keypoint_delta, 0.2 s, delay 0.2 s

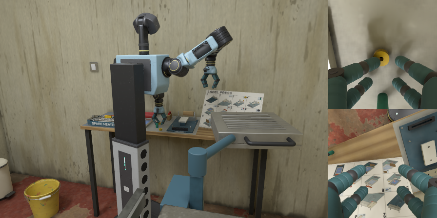R 309 235 1549, 0 100 0, -81 0 58, 45, tips 19 -31 131, 19 30 131, -19 30 131, -19 -30 131. L -45 545 1723, 0 100 1, 96 0 -27, 20, tips 19 25 131, 19 -11 125, -19 -23 130, -19 23 130. Base. Camera 1426, 0 25 97, 100 2 0

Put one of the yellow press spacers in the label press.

R500500501504500498496500503t500501500i500501500m500501500r500499500 L499506501529500491469500508t500501500i500469507m500497501r500503501 B500500500
